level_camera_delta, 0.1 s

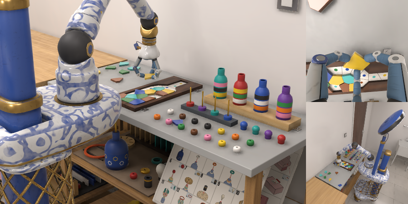R -18 670 2009, -1 100 5, 99 0 15, 38, tips 0 -26 133, 23 14 132, -24 14 133. Base. Camera 708, 0 36 93, 100 0 0

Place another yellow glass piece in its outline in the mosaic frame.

R562505498502543501486t500502499i497499499m503498499 B500500500
